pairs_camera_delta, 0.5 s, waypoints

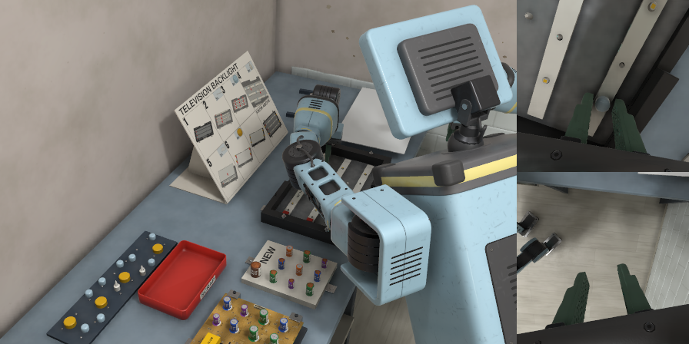R 542 -85 1626, -1 80 59, 12 -59 80, 36. L 189 -40 1753, 0 81 59, -97 -15 19, 25. Base. Camera 1025, 1 -81 -59

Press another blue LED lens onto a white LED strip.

R: position x=+0 y=+0 z=+0 rotation rx=+0.1 ry=+0.4 rz=-0.3 | L: position x=-2 y=-18 z=-16 rotation rx=+0.0 ry=-0.3 rz=+0.1 grip=+1 | base forward=+0 left=+0 turn_left=+0.0
